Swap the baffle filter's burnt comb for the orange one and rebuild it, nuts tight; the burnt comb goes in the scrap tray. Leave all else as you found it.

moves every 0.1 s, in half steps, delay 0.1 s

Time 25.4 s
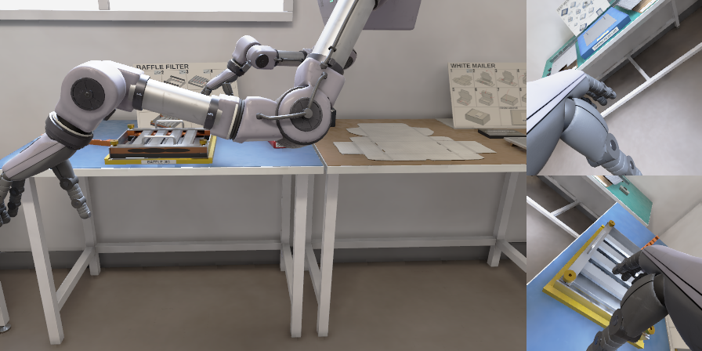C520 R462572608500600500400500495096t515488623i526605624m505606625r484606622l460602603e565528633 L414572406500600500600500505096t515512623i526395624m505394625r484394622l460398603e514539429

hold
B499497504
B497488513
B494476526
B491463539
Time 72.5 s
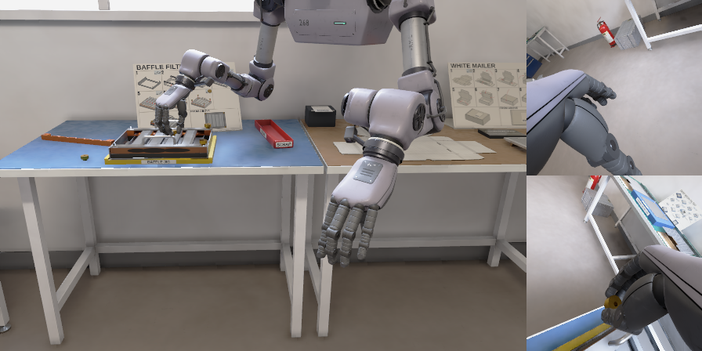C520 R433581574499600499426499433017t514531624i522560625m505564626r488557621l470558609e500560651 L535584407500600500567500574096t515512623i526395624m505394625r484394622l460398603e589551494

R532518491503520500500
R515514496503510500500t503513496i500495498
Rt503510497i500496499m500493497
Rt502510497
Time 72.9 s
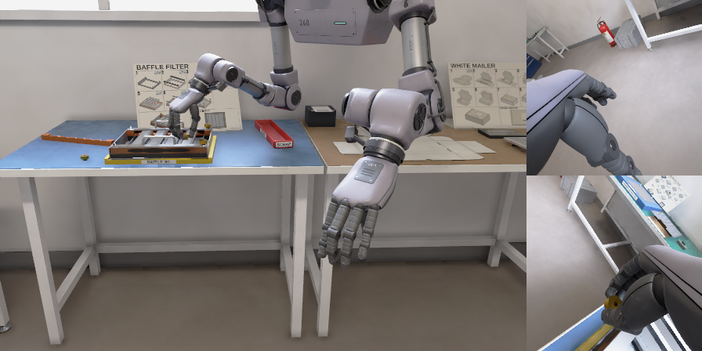C520 R441584573500600500416500446017t515531624i522560625m505564626r488557621l470558609e520564633 L535584407500600500567500574096t515512623i526395624m505394625r484394622l460398603e589551494

hold
B499501499
B495504496
B486511489
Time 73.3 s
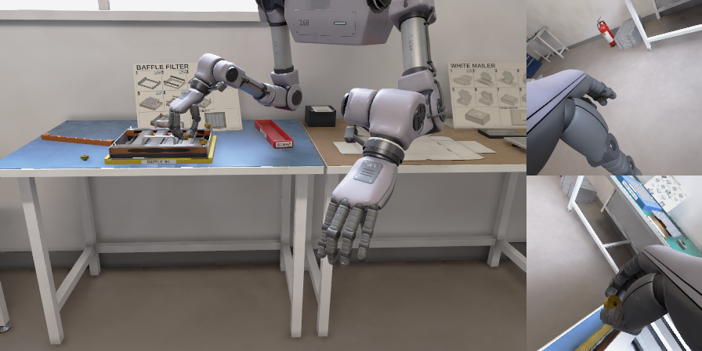C520 R441584573500600500416500446017t516530624i522561625m505564625r488557621l470558609e520564633 L535584407500600500567500574096t515512623i526395624m505394625r484394622l460398603e590551494

B475520481
R508504503 B465528474
B459534469
B453540464
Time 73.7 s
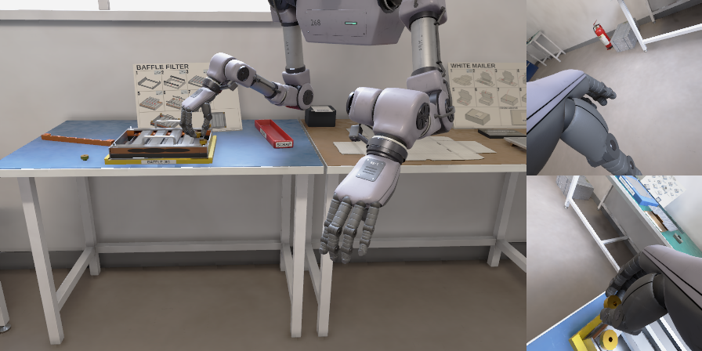C520 R451584580500600500414500450017t516530624i522561625m505564625r488557621l470558609e534564636 L537584410500600500571500571096t515512623i526395624m505394625r484394622l460398603e596551494

B451542462
Rt499510498m500494498 B451542462
B452541463
B455538465
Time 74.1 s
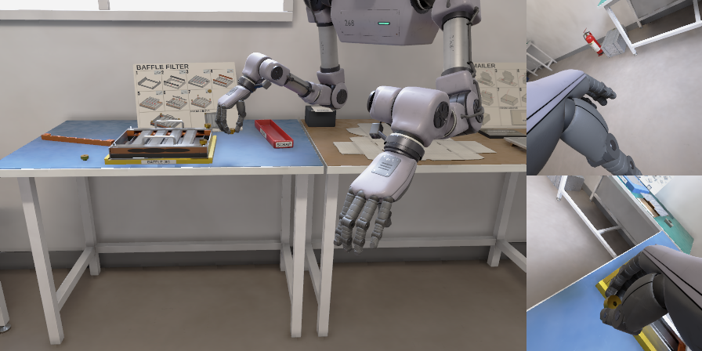C520 R478584594500600500409500459017t516530624i522561625m505564625r488557621l470558609e566564642 L545584416500600500578500563096t515512623i526395624m505394625r484394622l460398603e612551493

B462532470
Rt501511497 B470524477
B480516485
B490508492
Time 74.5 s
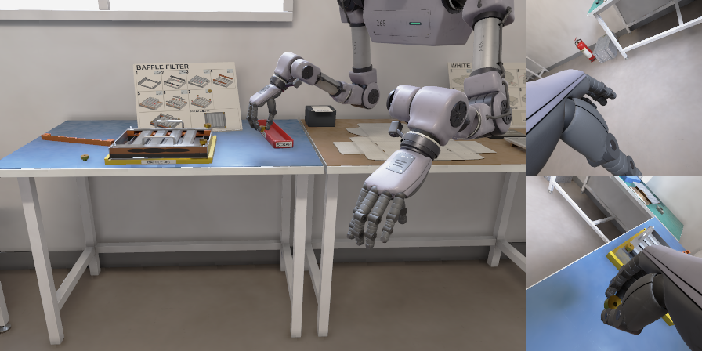C520 R501584604500600500405500467017t514530625i522560625m505564625r488557621l470558609e592564643 L552584420500600500583500556096t515512623i526395624m505394625r484394622l460398603e625551492

hold
hold
hold
hold
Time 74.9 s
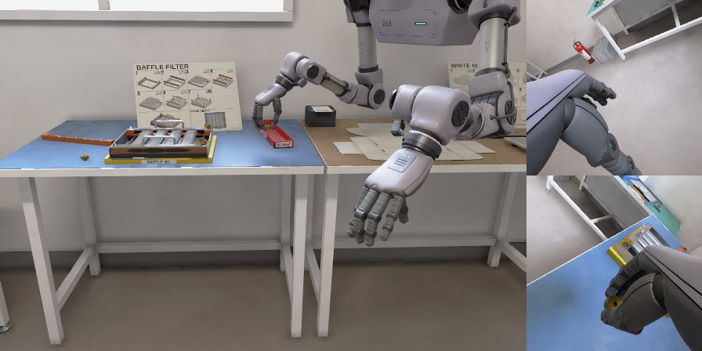C520 R503584605500600500405500469017t514530625i522560625m505564626r488557621l470558609e596564643 L551584421500600500584500554096t515512623i526395624m505394625r484394622l460398603e627551491

hold
hold
hold
hold
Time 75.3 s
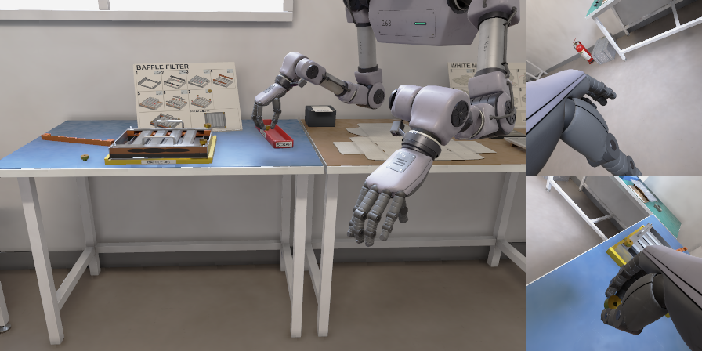C520 R503584605500600500405500469017t514530625i522560625m505564626r488557621l470558609e596564643 L551584421500600500584500555096t515512623i526395624m505394625r484394622l460398603e627551491

R500516500
R500534503
R501558506
R499572504
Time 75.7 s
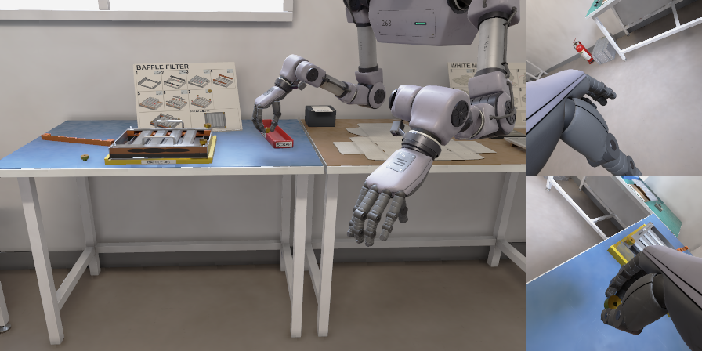C520 R503587605500600500405500469017t514530625i522560625m505564626r488557621l470558609e597564644 L551584421500600500584500554096t515512623i526395624m505394625r484394622l460398603e627551491

R500574503t502512496m500493497
R500562503t502514496i500495498
R500546503t503515495i500494498m500492497
R500532500t502515495i500493498
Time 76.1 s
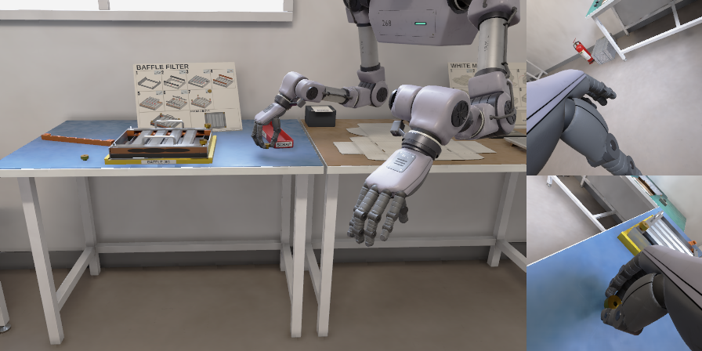C520 R503602606500600500405500469017t515530624i522561625m505564625r488557621l470558609e599563647 L552584421500600500584500554096t515512623i526395624m505394625r484394622l460398603e627551491

R500514500
hold
hold
hold
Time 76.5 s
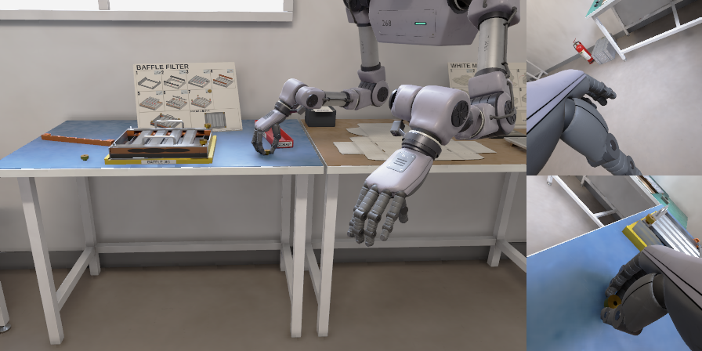C520 R503606606500600500405500469016t516531624i522561625m505564626r488557621l470558609e600562647 L551584421500600500584500554096t515512623i526395624m505394625r484394622l460398603e627551491

Rt500507498i500496499m500496498
Rt500501500i500500501m500499500
Rt500499500i500501500m500501500r500501500l500501500
hold
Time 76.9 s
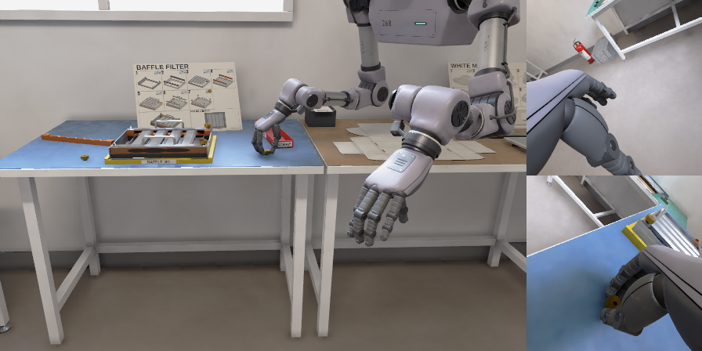C520 R503606606500600500405500469019t515530624i522562626m505565626r488557621l470558609e600562647 L551584421500600500584500554096t515512623i526395624m505394625r484394622l460398603e627551491

Rt500500499i500501500m500501500r500502500l500502500
Rt500499500i500502500m500501500r500502500l500502500
Rt500496500i501506500m500505500r499506500l499505500
Rt500492500i501510499m500508499r499512500l498511500
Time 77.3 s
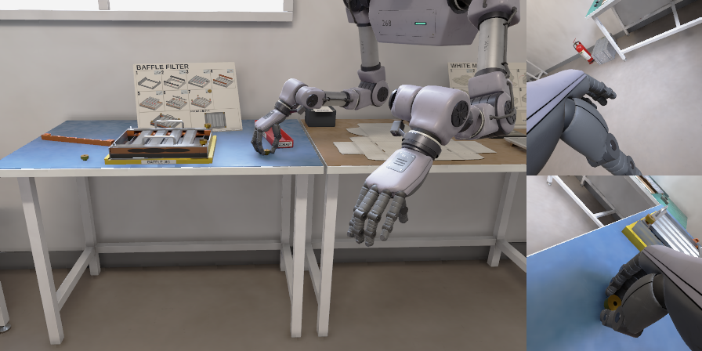C520 R503606606500600500405500469022t515528624i522563626m505566626r488559621l469560610e600562647 L551584421500600500584500554096t515512623i526395624m505394625r484394622l460398603e627551491

Rt500491500i501510499m500508499r499512500l498511500
Rt500494500i501506500m500504500r499511500l498510500
Rl499506500
hold
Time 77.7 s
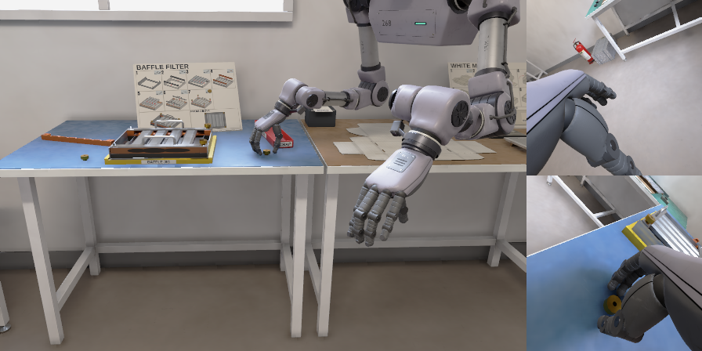C520 R503606606500600500405500469040t515520624i523574625m505574625r487573621l467573610e600562647 L551584421500600500584500554096t515512623i526395624m505394625r484394622l460398603e627551491

R500494500
R498482499
R497462500500504500500
R495442504500510500500
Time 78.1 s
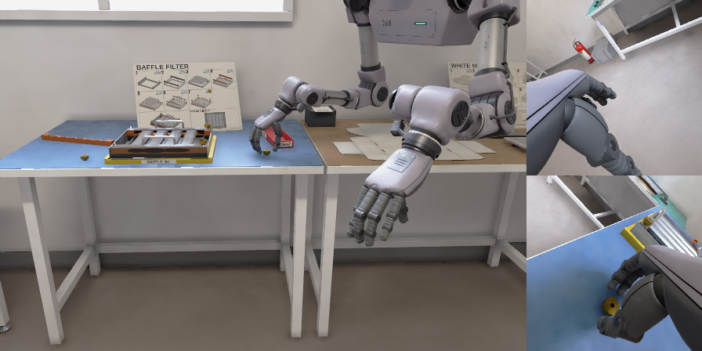C520 R503603606500600500405500469040t515519624i523574625m505574626r487575621l466575610e600562647 L552584421500600500584500554096t515512623i526395624m505394625r484394622l460398603e627551491

R486436512500518500500
R472438521500528500500
R459450532500534500500
R451464538501536498500
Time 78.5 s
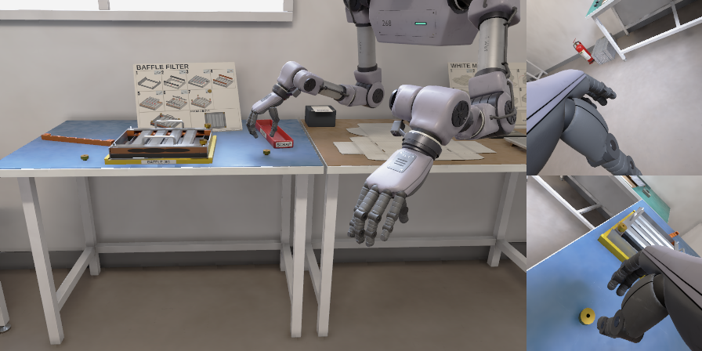C520 R499590609499600500401499485040t515519624i523574625m505574626r487575621l466575610e596563647 L552584421500600500584500554096t515512623i526395624m505394625r484394622l460398603e627551491

R449476542501536498500
R449482542500538500500
R450490540500536500500
R451494538502536501500
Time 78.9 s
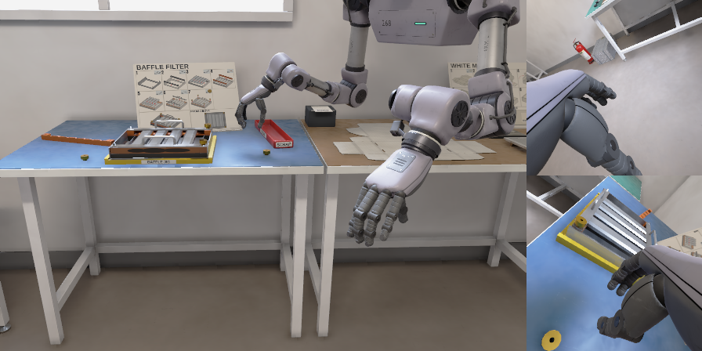C520 R488585618500600499401500512040t515519624i523574625m505574626r487575621l466575610e582564653 L551584421500600500584500554096t515512623i526395624m505394625r484394622l460398603e627551491

R448496539502536501500
R451498538500536500500
R450498540500536500500
R450498540502536501500
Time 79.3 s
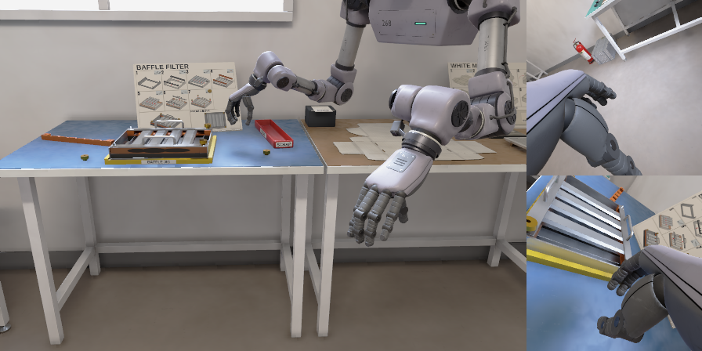C520 R478585626500600499407500537040t515519624i523574625m505574626r487575621l466575610e570562657 L551584421500600500584500554096t515512623i526395624m505394625r484394622l460398603e627551491

R451500538503536500500
R450500540501536498500
R446500542500536500500
R445500544502536501500
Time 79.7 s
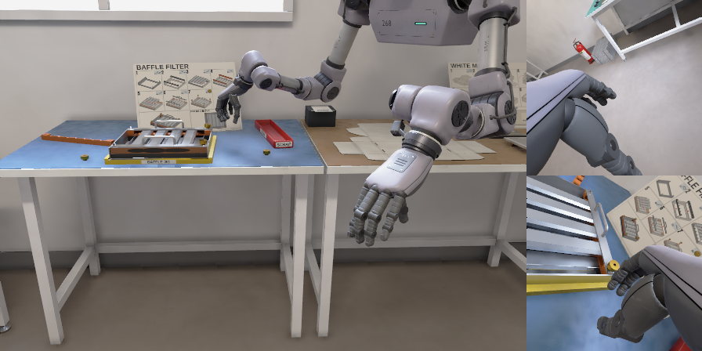C520 R467585635501600500420501560040t515519624i523574625m505574626r487575621l466575610e558559659 L552584421500600500584500554096t515512623i526395624m505394625r484394622l460398603e627551491

R445500544502536501500
R445500544502534501500
R449498542502530501500
R459498532500522500500
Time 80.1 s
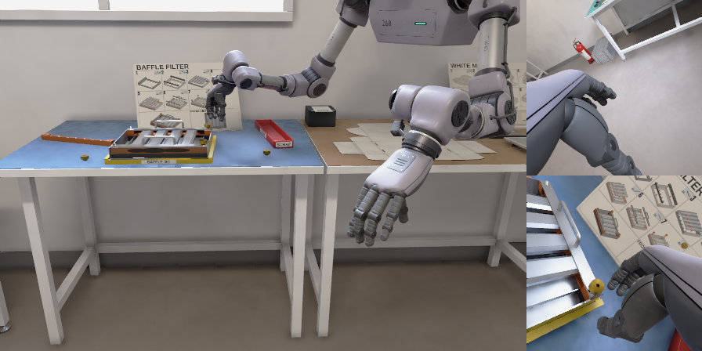C520 R456585644500600500438500579040t515519624i523574625m505574626r487575621l466575610e546555658 L551584421500600500584500554096t515512623i526395624m505394625r484394622l460398603e627551491

R476500519500514500500
R491500508
R499500502
hold
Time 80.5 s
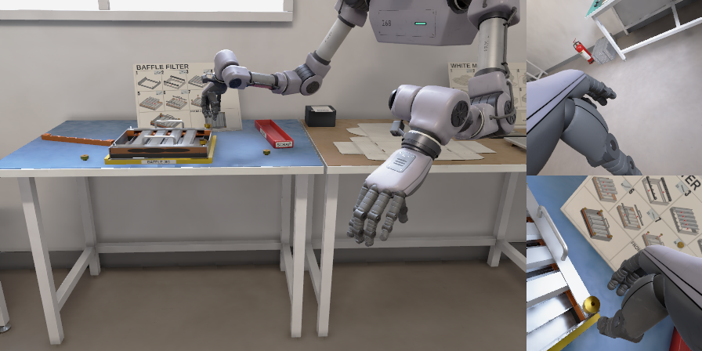C520 R451585648500600500445501584040t515519624i523574625m505574626r487575621l466575610e540553657 L551584421500600500584500554096t515512623i526395624m505394625r484394622l460398603e627551491

hold
R500516500
R499532502
R500538500
R504532498
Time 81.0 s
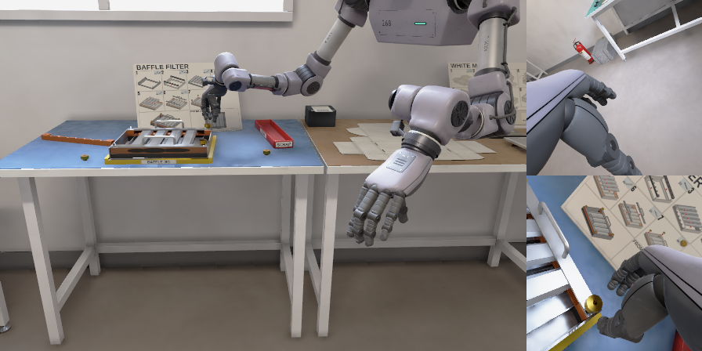C520 R451588648500600500445500584040t515519624i523574625m505574626r487575621l466575610e541553656 L551584421500600500584500554096t515512623i526395624m505394625r484394622l460398603e627551491

R520518483
R531508468
R501502456
R459500452
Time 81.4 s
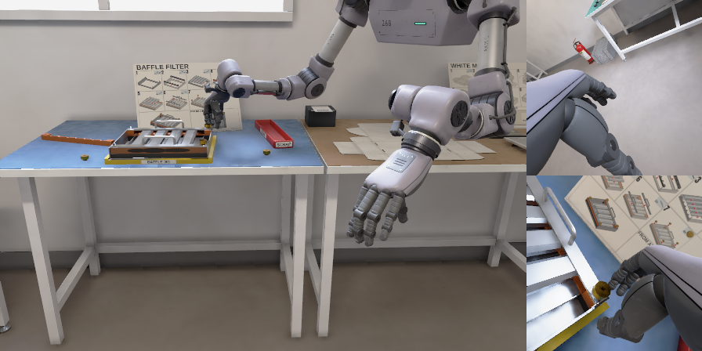C520 R454592645500600500445500584041t515519624i523575625m505574626r487575621l466575610e544556653 L551584421500600500584500554096t515512623i526395624m505394625r484394622l460398603e627551491

R429496444
R428498449i499490499
R451500488i500497499m500492498
R484500535i500499500r501492500
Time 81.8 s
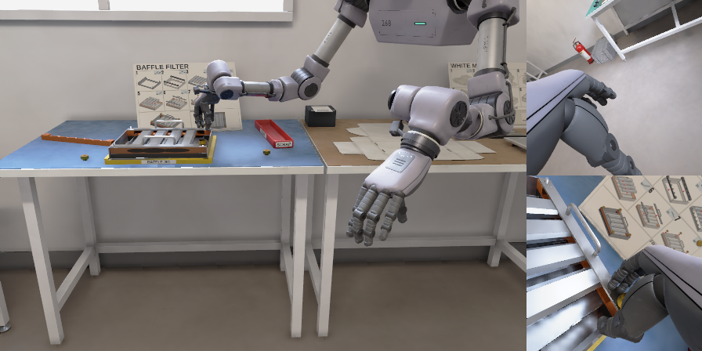C520 R444592637500600500446500584041t515519624i523574625m505576626r486582622l466575610e536554640 L551584421500600500584500554096t515512623i526395624m505394625r484394622l460398603e627551491

R531500568502500501500i500501501
R571500566r500499500
R579500522i500501500m500501500
R554500478r500501500
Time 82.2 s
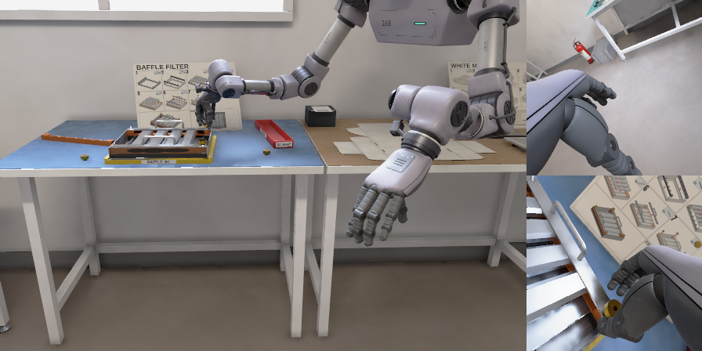C520 R448592646500600501445499584040t515519624i523574626m505574625r487574622l466575610e540554651 L551584421500600500584500554096t515512623i526395624m505394625r484394622l460398603e627551491

R502500454
R454500451
R427498448
R428498449i499490499
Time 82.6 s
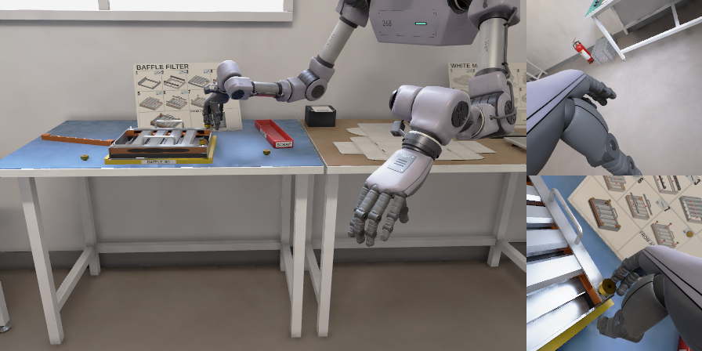C520 R452592642500600501446499584045t515519624i524582626m505575625r487575622l466575610e542556647 L552584422500600500584500554096t515512623i526395624m505394625r484394622l460398603e627551491

R450498487i500497500m500492499
R482500534m500497500r501492499
R532500567i500501500m500499500
R572500564r500499500
